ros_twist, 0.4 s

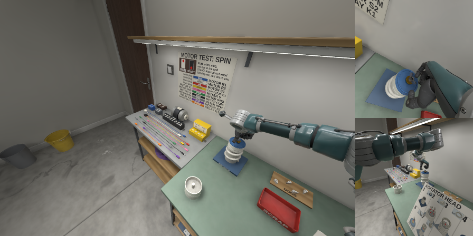R 628 -352 213, 0 -1 -100, 60 -80 1, 24, tips 16 19 107, 17 72 108, 6 43 74, -10 41 66, -21 39 59. Base. Head 0 35. Camera 142 -5 709, 82 0 -58, 0 -100 0

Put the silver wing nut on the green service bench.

twist: {linear: {x: 0.014, y: -0.017, z: 0.001}, angular: {x: -0.01, y: -0.01, z: -0.36}}
gripper: {position: 0.018}
thumb: {thumb_x: 0.000, thumb_y: 0.000, thumb_z: 0.000}
index: {index_x: 0.000, index_y: 0.000, index_z: 0.000}
middle: {middle_x: 0.000, middle_y: 0.000, middle_z: 0.000}
ring: {ring_x: 0.000, ring_y: 0.000, ring_z: 0.000}
little: {little_x: 0.000, little_y: 0.000, little_z: 0.000}
cmd_vel: {linear: {x: 0.000, y: 0.000}, angular: {z: 0.000}}
head: {pan: 0.00, tilt: 0.00}
